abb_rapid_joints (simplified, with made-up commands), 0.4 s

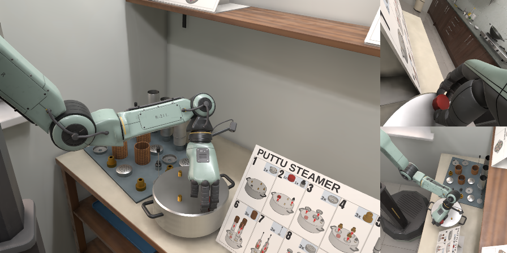R joints 87 28 66 -36 -107 106, -12 -544 119, 0 0 -100, -94 33 0, 27, tips 17 32 149, 31 79 150, 8 78 150, -14 51 67. Torso joints 827. Base. Camera -641 -213 752, 80 -35 -49, -38 -92 3
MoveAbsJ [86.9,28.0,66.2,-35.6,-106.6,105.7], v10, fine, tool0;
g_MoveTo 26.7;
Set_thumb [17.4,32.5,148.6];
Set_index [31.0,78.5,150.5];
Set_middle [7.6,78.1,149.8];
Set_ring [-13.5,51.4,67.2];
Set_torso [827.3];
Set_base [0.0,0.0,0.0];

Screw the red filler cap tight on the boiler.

MoveAbsJ [86.7,20.5,78.2,-37.5,-97.5,85.6], v150, fine, tool0;
g_MoveTo 31.1;
Set_thumb [16.8,29.1,148.6];
Set_index [31.0,82.4,150.5];
Set_middle [7.6,81.8,149.8];
Set_ring [-13.5,51.0,67.9];
